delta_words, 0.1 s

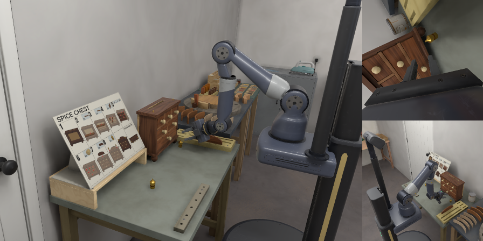R 54 593 1382, -77 48 42, 37 87 -32, 31. Base. Camera 685, 2 35 94, 100 -5 0

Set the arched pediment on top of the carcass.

R right 17 up 5 away 11 tipnear 13 cw 9 tipright 2 B500500500
